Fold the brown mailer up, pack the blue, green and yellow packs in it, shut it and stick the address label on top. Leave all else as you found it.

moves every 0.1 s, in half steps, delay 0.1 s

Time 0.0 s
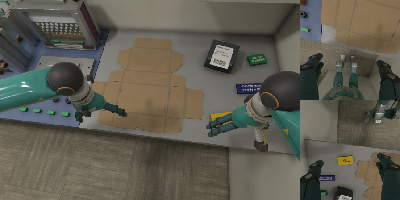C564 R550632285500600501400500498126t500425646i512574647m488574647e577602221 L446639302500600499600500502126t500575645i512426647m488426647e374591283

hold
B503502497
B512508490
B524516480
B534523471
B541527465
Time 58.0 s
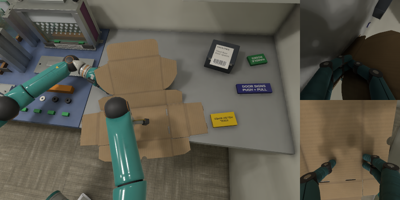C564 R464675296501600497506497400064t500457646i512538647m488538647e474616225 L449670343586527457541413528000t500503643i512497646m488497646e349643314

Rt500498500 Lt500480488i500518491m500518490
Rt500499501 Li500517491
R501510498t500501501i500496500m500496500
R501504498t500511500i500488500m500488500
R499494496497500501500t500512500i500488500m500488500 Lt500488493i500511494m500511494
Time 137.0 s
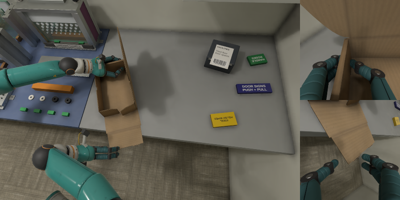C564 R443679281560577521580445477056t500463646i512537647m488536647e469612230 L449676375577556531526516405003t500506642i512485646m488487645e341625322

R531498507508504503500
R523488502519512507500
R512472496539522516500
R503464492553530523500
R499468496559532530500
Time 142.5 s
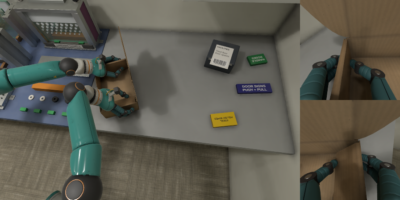C564 R460671326557581515525501403050t500461645i512529647m488529647e447619246 L449676375576556532527517405003t500506642i512484646m488487644e341624322

R504512499t500510499i500493498m500493498
R504510499t500521496i500486496m500486496
R503508499t500528493i500481494m500480494 L496534499
R502506501t500522494i500483495m500482494
R501504503t500517495i500478493m500477493
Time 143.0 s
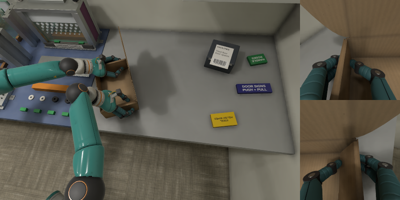C564 R460673325556582514525500403023t500481641i512520644m488520645e449620245 L449676375576556532527517405003t500506642i512484646m488487644e341624322

R501502503i500478493m500478493
R502502501t500513496
R502504501t500515495i500480493
R502504501i500482493
R502504501
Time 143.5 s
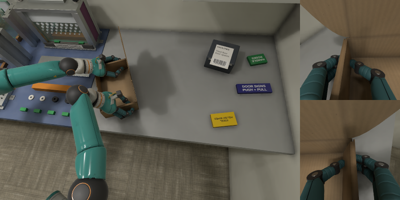C564 R460673323556582515525501403018t500480643i512515645m488515645e451619244 L449676375577556532527516405003t500506642i512484646m488487644e341624322

R502504501502500501500
R503504499504500501500
R503504499508500503500
R502504501509500503500t500518493i500485494m500484494
R504504501511500504500
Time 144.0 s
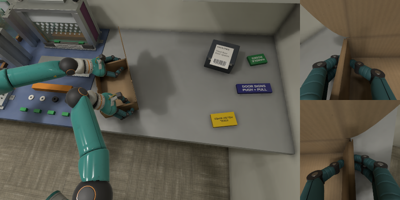C564 R460673323554582520525506403018t500479643i512514645m488514645e455620242 L449676375577556531527516405003t500506642i512484646m488487644e341624322

R502504501511500504500t500521492i500483494m500482493
R502504501509502503500
R504504501508502503500
R503504503
R501504504502500501500
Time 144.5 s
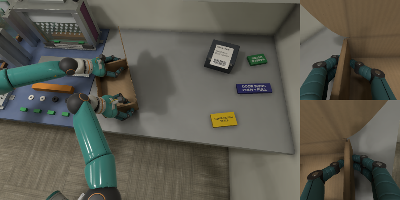C564 R461673322552581526525515404014t500481644i512511645m488512645e459621239 L449676375577556532527516405003t500506642i512484646m488487644e341624322

hold
Rt500516493m500483493
Rt500517493i500484493m500480492
Rt500514494i500484493m500481492
Ri500484494
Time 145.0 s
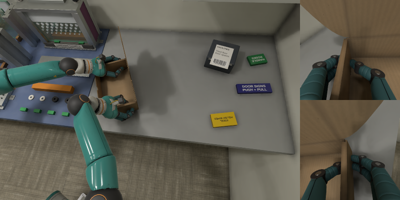C564 R461673322553581526524515404004t500488642i512508644m488510645e459621238 L449676376577556532527517405003t500506642i512484646m488487645e341625322

Ri500485494
R499502508502500501500
R499502508506500502500
R499502508508498503500
R500502506510498502500
R499502508512500502500
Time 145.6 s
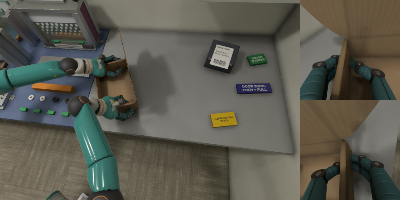C564 R461673322552580529524519405004t500487642i512507644m488509645e462621237 L449676376576556532527516405003t500506642i512484646m488487645e341625322

R499502508511500504500
R499502508511498504500
R499502508512498502500
R499502508510500502500
R499502508508500503500
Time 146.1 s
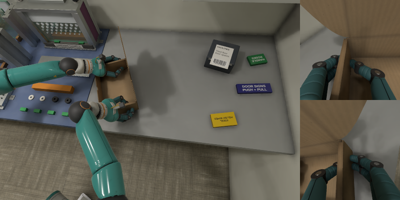C564 R461673322550578537524529407005t500486643i512506644m488510645e465622234 L449676376576556532527517405003t500506642i512484646m488487645e341625322

hold
Rt500517491i500488494
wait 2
R498502510501500498500t500515493i500490496m500485494
R498502510498500493500t500512495i500492497m500487496
R498502510495500490500t500509496i500494498m500489496
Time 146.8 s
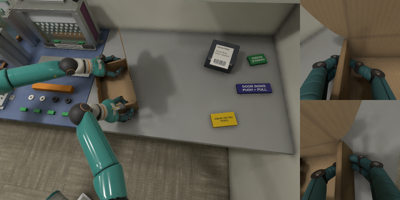C564 R461673322551578537524529407005t500486643i512507644m488510645e465622234 L449676376576556532527517405003t500506642i512484646m488487645e341625322

R498502510494502487500t500507497i500495498m500490497
R498504510492502487500t500506497m500491497
R498504510490500486500t500505498i500495498m500490497
R498504510490500486500i500495498
R498502510491502484500t500504498m500491497
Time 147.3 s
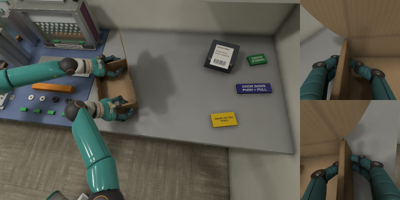C564 R461673322561573530526517405006t500486643i512508645m488509645e459621239 L449676376576556532527517405003t500506642i512484646m488487645e341625322

R499502508491502484500i500495498m500492497
R499502508490500486500
R499502508490500486500t500503499
R499502508490502486500m500493498
R499506508490502486500
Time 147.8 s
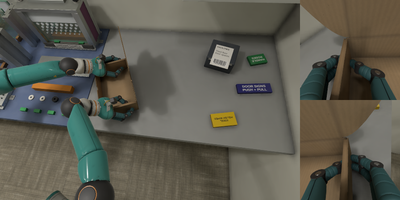C564 R461673322571567522525504403006t500486643i512508646m488508645e451621244 L449676376576556532527517405003t500506642i512484646m488487645e341624322

R500508506488500485500t500505498i500493497m500492498
R501514504488500485500
R501520503488500485500i500492497
R502526501491500484500t500507498i500493497
R502528501493500485500
